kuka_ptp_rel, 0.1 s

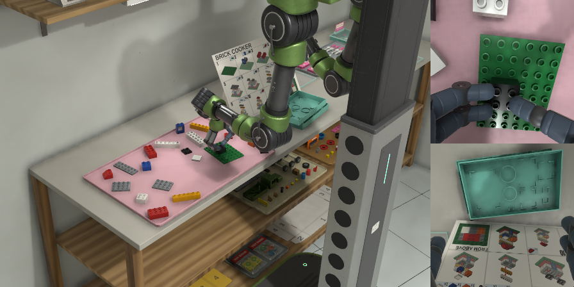R joints 16 6 115 -38 -102 -126, 463 -400 997, 0 0 -100, -9 100 0, 126, tips 0 -75 146, 12 74 147, -12 74 147. L joints -9 0 91 41 -91 90, 449 86 814, 0 -1 -100, -17 -99 1, 15, tips 0 16 129, 12 -16 131, -12 -16 131. Torso joints 701. Base. Camera -833 1528 2034, 57 -63 -53, -74 -68 1

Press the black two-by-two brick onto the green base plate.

L: PTP_REL {A1 0.09, A2 -0.06, A3 0.16, A4 0.00, A5 -0.13, A6 0.00}
L: GRIP(0.0)
